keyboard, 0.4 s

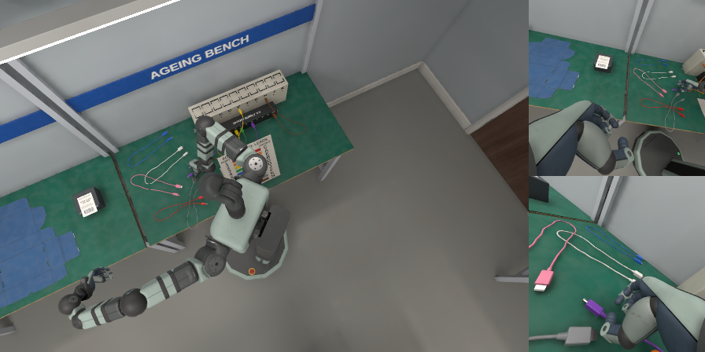R -371 1701 557, -26 94 -21, -64 -1 77, 7, tips 14 25 90, 15 54 91, 6 37 62, -8 34 55. L -610 1378 5, 74 59 32, 67 -56 -49, 10, tips 14 -23 90, 15 -56 91, 5 -37 62, -9 -34 55. Base. Camera 2523, 2 95 30, 100 -2 0

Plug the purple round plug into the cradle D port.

R> a3 f22 i3 l3 thumb 0 -1 1 middle -1 0 0 ring 0 1 0
